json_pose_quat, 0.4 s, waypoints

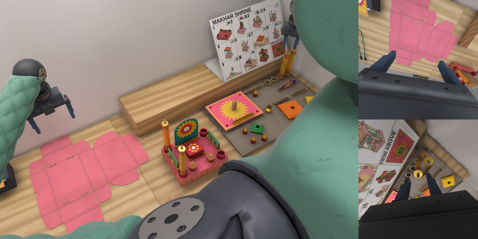R 735 -805 212, 0 0 -100, -70 -71 0, 41. L 809 301 318, 0 0 -100, 0 -100 0, 110. Base. Camera 7 294 1043, 57 -35 -74, -56 -83 -4
{"right": {"position": [0.735, -0.805, 0.212], "rotation": [0.002, 0.925, -0.381, -0.001], "gripper": 0.041}, "left": {"position": [0.809, 0.301, 0.318], "rotation": [0.000, -1.000, 0.000, 0.001], "gripper": 0.110}, "base": [0.000, 0.000, 0.000]}

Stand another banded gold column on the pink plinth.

{"right": {"position": [0.735, -0.806, 0.157], "rotation": [0.003, 0.925, -0.381, 0.000]}}
